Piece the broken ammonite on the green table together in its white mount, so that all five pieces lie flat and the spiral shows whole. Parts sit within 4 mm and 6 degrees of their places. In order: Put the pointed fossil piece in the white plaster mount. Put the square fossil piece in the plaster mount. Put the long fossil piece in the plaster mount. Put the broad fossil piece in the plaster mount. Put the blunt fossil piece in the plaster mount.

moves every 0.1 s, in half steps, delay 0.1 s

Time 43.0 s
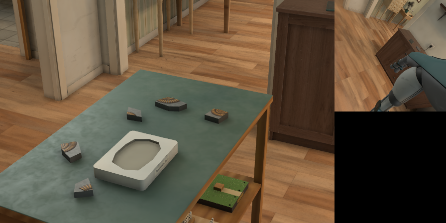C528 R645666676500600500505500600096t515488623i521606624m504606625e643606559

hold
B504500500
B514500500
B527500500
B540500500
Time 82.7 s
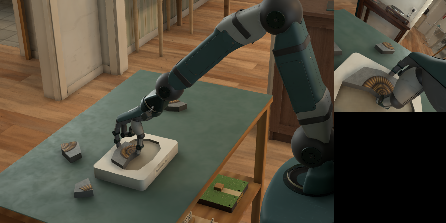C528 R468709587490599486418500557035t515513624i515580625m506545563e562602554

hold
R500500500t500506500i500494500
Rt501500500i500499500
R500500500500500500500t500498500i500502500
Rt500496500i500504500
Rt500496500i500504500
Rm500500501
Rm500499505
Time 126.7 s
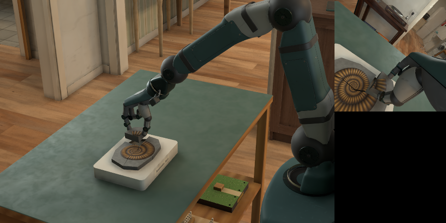C528 R474701600496600496415498553024t516520624i515572626m506545562e567600555

hold
hold
hold
R500502500
R498508499
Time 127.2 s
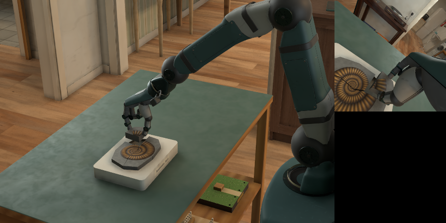C528 R474702600495600497415497553024t516520624i515572626m506545562e567600555

R498512499498500499500t500511498
R500514500
R500514500
R501510498
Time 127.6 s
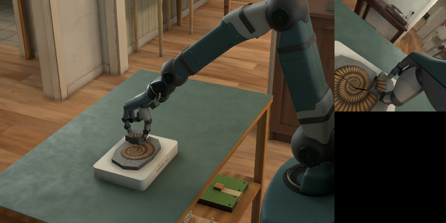C528 R474704600496600496415498553023t515520624i515572626m506545562e566601556

R501504496
R502502494
hold
hold
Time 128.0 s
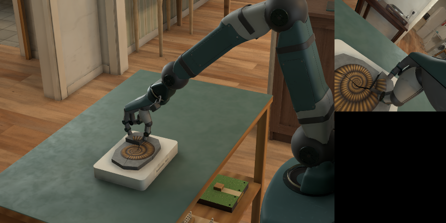C528 R474706599495600496415498553023t515520624i515572626m506545562e565601556

hold
R498500499496500495500
R494502501492502487500
R492506504488502478500
R491508506485500473500
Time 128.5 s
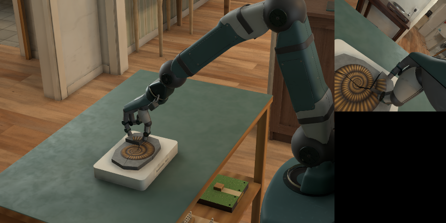C528 R474706599502600492416506554023t515520624i515572626m506545562e562602557

R492506504489500481500
hold
hold
R502498501500500500500t500508499i501491498
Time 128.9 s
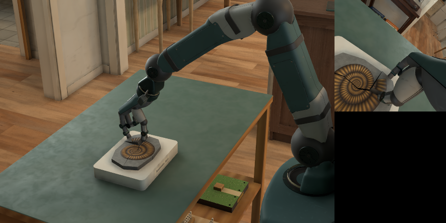C528 R473707599513598486417519553023t515520624i515572626m506545562e558604559

Rt500503500i500497500
Rt500499500i500501500
Rt500497500i500503500
Rt500496500i500504500
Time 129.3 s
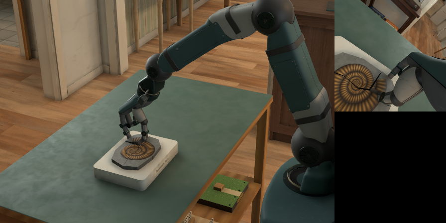C528 R473707599513598486417519553026t515518624i515574626m506545562e558604559

Rt500497500i500505500m500499502
Ri500503500m500499506
hold
Rm500500506
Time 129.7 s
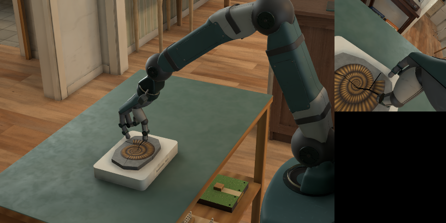C528 R473707599513598486417519553030t515516624i515578626m506544567e558604559

R500492500m500500506
R498482499m500500505
R498474499
R500472500
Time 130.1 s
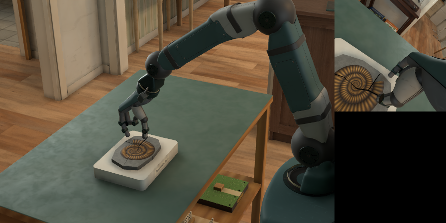C528 R473704599513598486417519553031t515515624i515578626m506544573e559603559

R500480500
hold
hold
hold
R502482487500498500500t500489500i500511500
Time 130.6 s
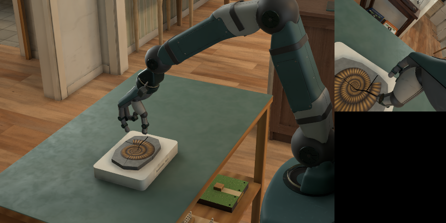C528 R473701599513598486417519553031t515515624i515578626m506544574e561603558

R504462469500494500500t500477500i500523500
R507444447500490500500t501476499i501522499
R509436429500486500500t501484498i501515497
R509434422500484500500t500493498
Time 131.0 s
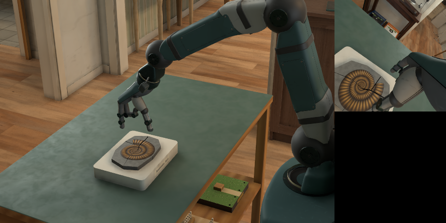C528 R474692591514598487415518549066t515492624i515601625m506544574e568600552

R509440422498484499500i500503499
R505460436498488499500
R501478455498490499500
R500492476
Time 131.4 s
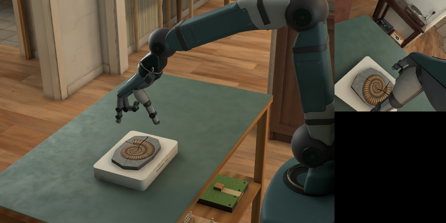C528 R476682577515598489410518540072t515488623i515606624m506544574e576598548

hold
hold
R499500497
hold
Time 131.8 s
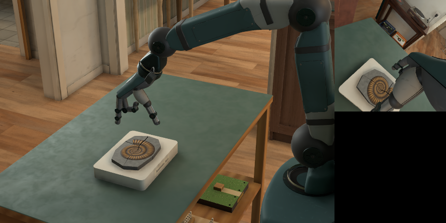C528 R476681576515598489409519538072t515488623i515606624m506544574e576598548

hold
hold
hold
hold
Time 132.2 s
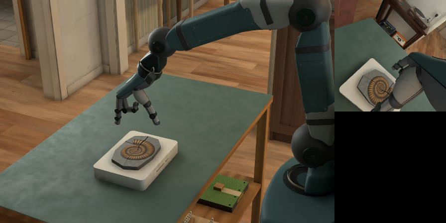C528 R476681575515598488409519538072t515488623i515606624m506544574e576598548

hold
hold
hold
hold
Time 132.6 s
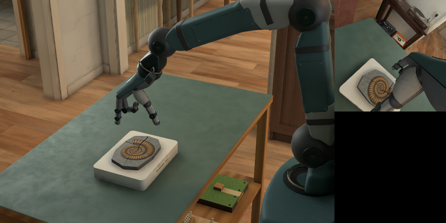C528 R476681575515598488409519538072t515488623i515606624m506544574e576598548

hold
hold
hold
hold
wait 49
done
